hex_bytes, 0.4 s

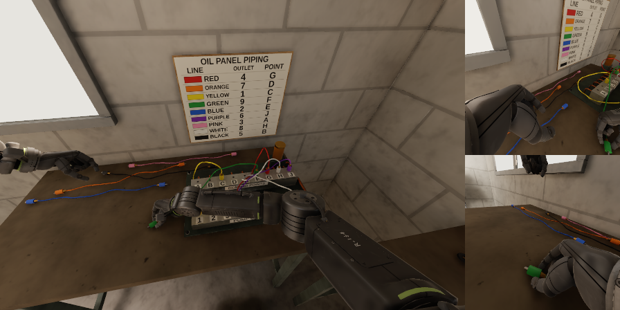R -262 559 276, -44 83 -35, -63 0 78, 7, tips 14 25 104, 13 53 105, 5 37 62, -8 34 56, -18 33 50. L -441 393 350, 59 79 -14, -13 -8 -99, 17, tips 12 -19 105, 12 -60 105, 5 -37 62, -8 -34 55, -18 -32 50. Base. Head 0 42. Camera 570, 0 67 74, 100 0 0

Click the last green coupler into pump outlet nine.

800800800800800800F1E80D86F7F980B78E7F4800800800800800800800800800800800800800800800CBE800800800800800800800800800800800800800800800800800800800800
